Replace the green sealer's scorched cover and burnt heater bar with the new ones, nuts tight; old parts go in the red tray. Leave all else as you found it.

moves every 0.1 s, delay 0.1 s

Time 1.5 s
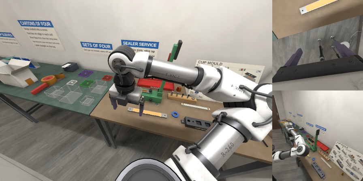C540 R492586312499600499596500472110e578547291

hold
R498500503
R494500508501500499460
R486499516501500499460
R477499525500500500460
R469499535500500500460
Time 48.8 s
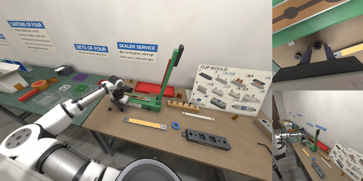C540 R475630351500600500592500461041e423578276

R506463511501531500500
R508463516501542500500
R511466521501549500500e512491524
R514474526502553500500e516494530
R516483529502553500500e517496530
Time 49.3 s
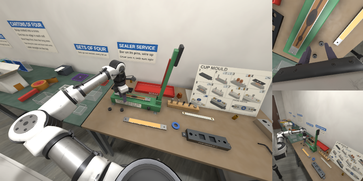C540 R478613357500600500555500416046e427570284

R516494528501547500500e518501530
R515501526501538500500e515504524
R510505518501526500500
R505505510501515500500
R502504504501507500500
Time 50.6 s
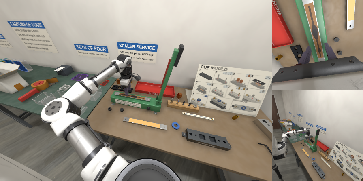C540 R486610372500600500476500403046e435572299

R501513499500501500500
R501518499
R501518500500501500500
R500516500e498505498
R500511500
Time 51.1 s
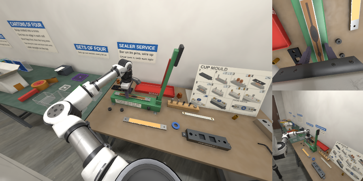C540 R486617372500600500475500403046e435576299

R500506500
hold
hold
R500500500500500500460
R500500500500500500460
R500500500500500500460
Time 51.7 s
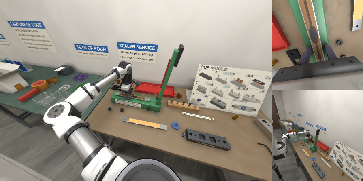C540 R486620372500600500475500403046e434577299

hold
R500500500500500500466
hold
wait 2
R500496500
R500491500
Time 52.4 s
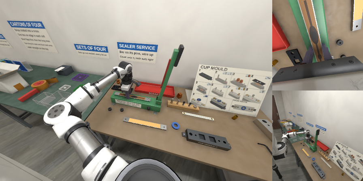C540 R486620372500600500475500403029e434577299

R500484500
R502480502
R509478506
R517479512
R527484520e522487523
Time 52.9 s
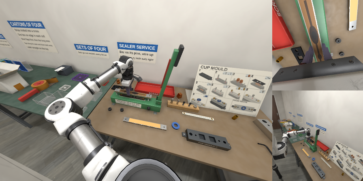C540 R488613373500600500475500403029e436573301

R536491527500499500500e531489531
R544496533e539493536
R548500535e544495536
R548504535500499500500
R546509534
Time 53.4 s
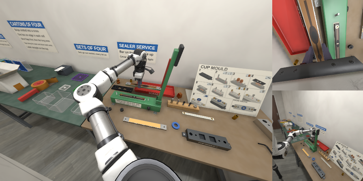C540 R509608389500600499476499403029e453568317

R543517532501499500500
R539524528
R532528523501499500500e535511516
R524528517e527509511
R514522511e517508507
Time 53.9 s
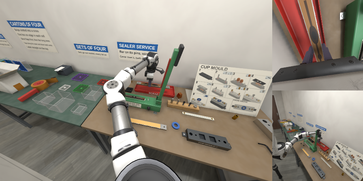C540 R530618404500600499478500403029e477572331

R507515506e509507504
R503506503e504503502
Re501502501
hold
hold
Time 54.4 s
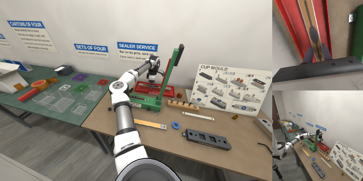C540 R533624407500600500478500403029e482575333

hold
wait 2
R500503499
R499508498
R499515498
R499519498500501500500
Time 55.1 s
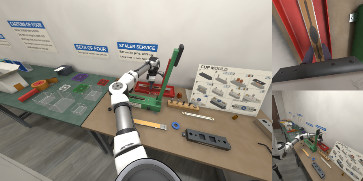C540 R532626406500600500478500403029e481576332

R500519498
R499516498
R500510499
R500505500
hold
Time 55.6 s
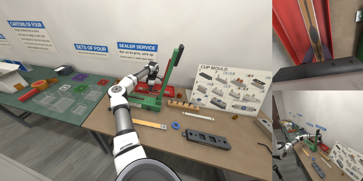C540 R532634406501600500477500403029e479581332

hold
R500503500500500501510
R500503500500500501509
hold
hold
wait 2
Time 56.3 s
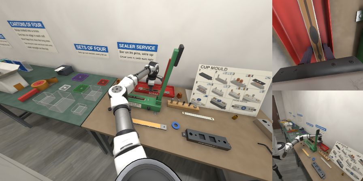C540 R532634406500600500477500403039e480581332

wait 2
R500498500
R500493500
R498482499e498490499
R495473496500500500494e494484497
R488465491e485482493
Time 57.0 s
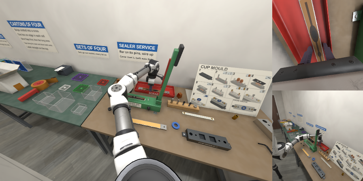C540 R532629405500600500477500403038e479579332

R480460485e477481490
R470461477500500499500e465482484
R462466471499501499500e458483478
R456475467
R453484464499501500500
